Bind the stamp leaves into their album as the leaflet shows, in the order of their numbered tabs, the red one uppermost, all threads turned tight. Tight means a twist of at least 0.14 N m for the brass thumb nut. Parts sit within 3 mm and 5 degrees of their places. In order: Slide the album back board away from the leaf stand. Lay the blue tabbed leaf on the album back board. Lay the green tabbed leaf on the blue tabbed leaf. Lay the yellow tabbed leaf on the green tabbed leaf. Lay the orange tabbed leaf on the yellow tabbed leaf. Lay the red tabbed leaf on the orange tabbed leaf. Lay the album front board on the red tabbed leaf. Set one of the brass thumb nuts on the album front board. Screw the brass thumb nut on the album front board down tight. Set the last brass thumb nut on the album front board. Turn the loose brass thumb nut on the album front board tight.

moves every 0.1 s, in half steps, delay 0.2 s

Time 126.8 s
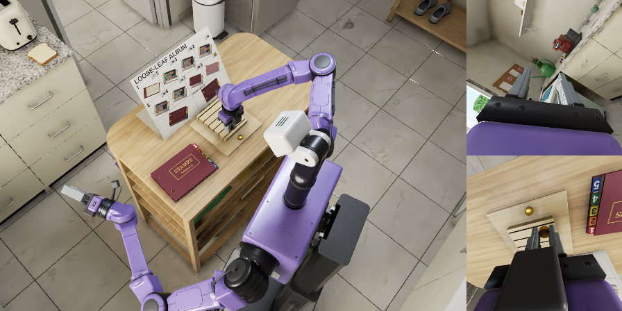C560 R509840474501600501428501431021e588761488 L371809393410481538496593537052e458812297

R390506431500460503500
R391504430500460503500
R390504428500460503500e385508462
R390504431500458503500
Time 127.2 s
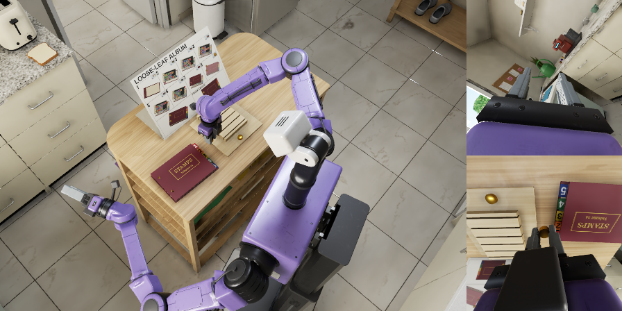C560 R489842462501600501447501415021e563755485 L371809393410481538496593537052e458812297

R392506431498458501500
R396508433500456503500
R401508432500452503500
R408510435500446503500
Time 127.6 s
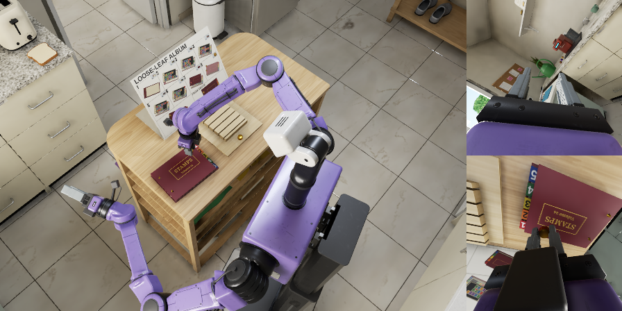C560 R469842449501600501472501404021e542757477 L371809393410481538496593537052e458812297

R412510437500444503500e430544440
R421510442500446503500
R430510448500452503500
R448508462500462503500
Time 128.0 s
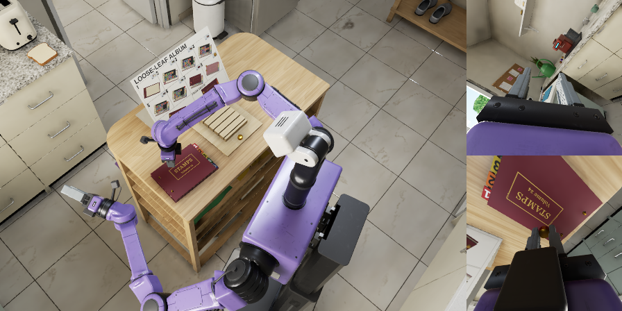C560 R452844436501600500504500400021e526762466 L371809393410481538496593537052e458812297

R463506475500474503500
R480502490500486503500
hold
R498500501
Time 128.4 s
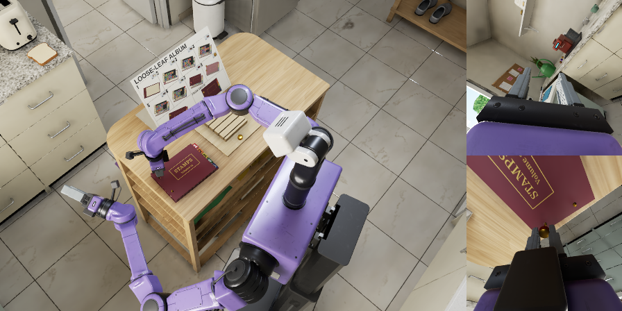C560 R442846428500600500528500404021e518768456 L371809393410481538496593537052e458812297

hold
hold
R500504500
R500512500
R503522500
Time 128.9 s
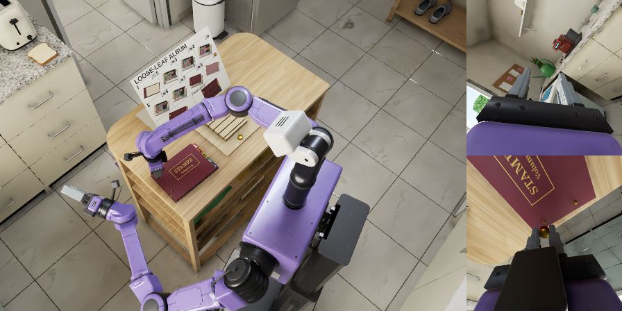C560 R441846428499600500532500405021e517769456 L371809393410481538496593537052e458812297

R503528500
R501530502
R501526502
R500520500
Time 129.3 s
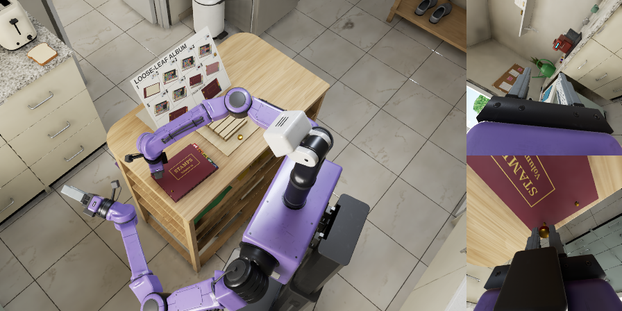C560 R441849428499600500532500405021e517770455 L371809393410481538496593537052e458812297

R500514500
R502510499
R502508499
hold
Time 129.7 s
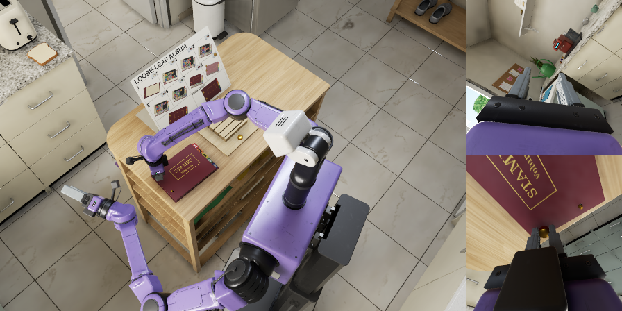C560 R441853428499600500532500405021e517773455 L371809393410481538496593537052e458812297

hold
hold
hold
R500500500499524498500
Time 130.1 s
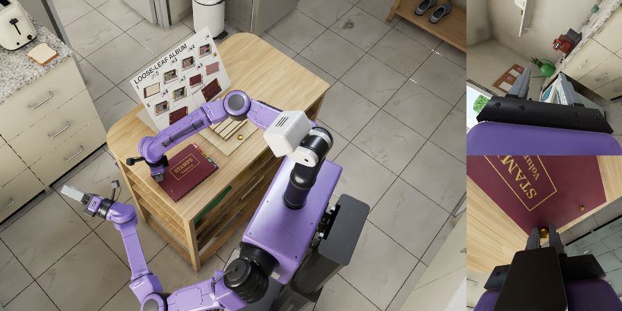C560 R441855428499600500532500405021e516773455 L371809393410481538496593537052e458812297

R500500500499568498500
R500500500500604500500
R501498502500622500500
R501498502500626500500
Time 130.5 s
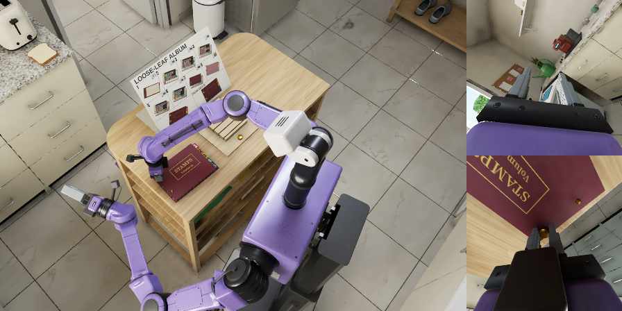C560 R441855428500600500507500400021e516772454 L371809393410481538496593537052e458812297

R501500502502628499500
R500500500502628499500
R500500500500628500500
R500502500500628500500
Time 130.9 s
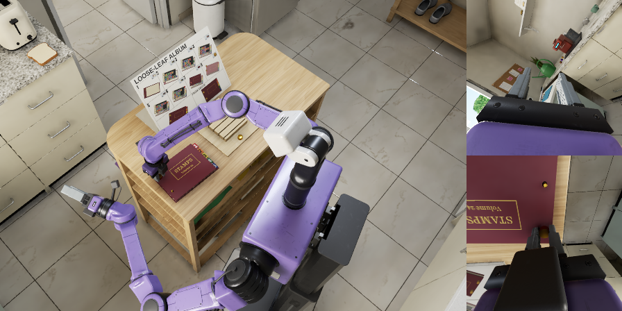C560 R441855428500600500433500426021e515767451 L371809393410480538496593537052e458812297

R500502500500628500500
R500502500500628500500
R500504500502626499500
R500504500500626500500
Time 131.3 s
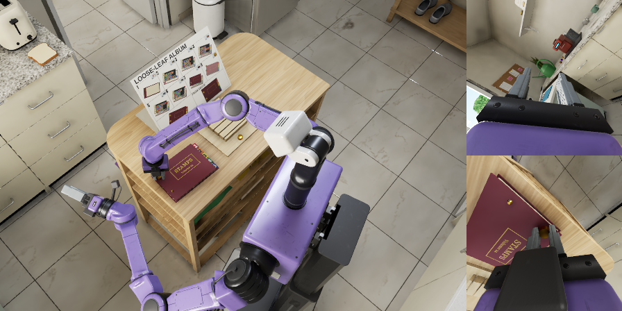C560 R441855428500600500400500498021e514762446 L371809393410480538496593537052e458812297

R500504500500628500500
R500504500500628500500
R500506500499628498500
R500506500499626498500
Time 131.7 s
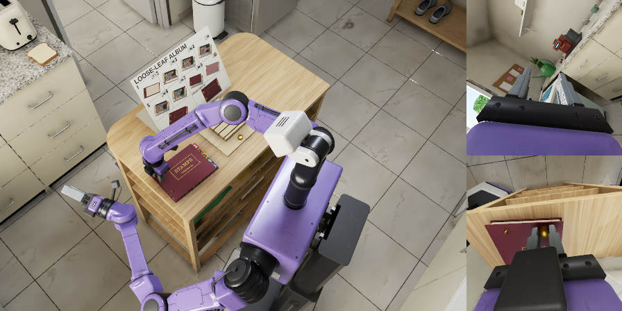C560 R441855428500600500430500571021e512757441 L372809393410480538496593537052e458812297

R500506500500626500500
R500506500500626500500
R500506500500628500500
R500506500499628498500
